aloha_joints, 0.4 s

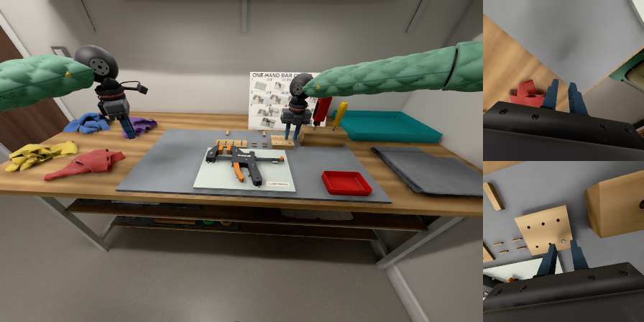R joints 118 39 -120 103 -72 74 56, 781 -179 70, 0 0 -100, 0 -100 0, 27. L joints 114 73 -99 119 -78 98 -14, 624 420 156, 0 0 -100, -87 -50 0, 21. Torso joints 485. Base. Head 3 38. Camera 147 7 436, 78 4 -63, 5 -100 0
[1.982, 1.277, -1.725, 2.080, -1.360, 1.717, -0.238, 0.19, 2.057, 0.685, -2.095, 1.794, -1.249, 1.298, 0.970, 0.24, 0.485, 0.000, 0.000, 0.000, 0.055, 0.672]

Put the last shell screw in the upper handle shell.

[1.982, 1.276, -1.725, 2.079, -1.360, 1.717, -0.238, 0.19, 2.041, 0.683, -2.100, 1.796, -1.263, 1.283, 0.976, 0.24, 0.485, 0.000, 0.000, 0.000, 0.055, 0.672]
